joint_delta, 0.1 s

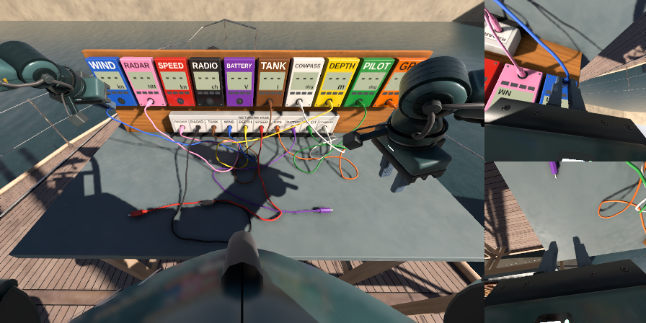R joints 128 64 -121 130 -86 100 -32, 343 -319 145, 2 -34 -94, 100 6 0, 31. L joints 119 64 -121 93 -105 50 -139, 605 409 175, 67 7 -74, -10 99 0, 12. Torso joints 361. Base. Head 0 46. Camera 110 1 440, 70 0 -72, 0 -100 0

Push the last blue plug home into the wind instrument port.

R500500500501500500500500 L460496508448542421396488
